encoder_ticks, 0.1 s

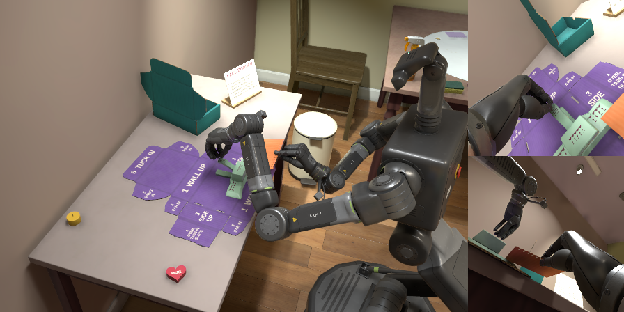R joints 47 26 -89 106 -84 -77 104, 488 4 846, 97 19 -12, 12 5 99, 0, tips 15 42 126, 16 54 126, 6 45 63, -10 43 56, -22 42 51. L joints 64 23 -31 96 29 -93 27, 628 166 894, 9 -1 -100, -99 9 -9, 0, tips 15 -41 124, 21 -51 126, 4 -50 125, -13 -51 122, -27 -53 109. Torso joints 187. Base. Camera -39 1136 1861, 41 -65 -64, -84 -55 2
2578,2342,1039,3260,1089,1166,3230,0,15,42,126,16,54,126,6,45,63,-10,43,56,-22,42,51,2775,2308,1693,3138,2378,990,2359,0,15,-41,124,21,-51,126,4,-50,125,-13,-51,122,-27,-53,109,187,0,0,2048

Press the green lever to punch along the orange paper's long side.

2563,2319,1032,3236,1083,1159,3228,0,16,57,122,18,42,122,6,45,64,-11,44,55,-22,42,51,2775,2307,1693,3138,2378,991,2358,0,15,-44,124,21,-48,124,4,-50,125,-13,-51,122,-27,-54,109,187,0,0,2048
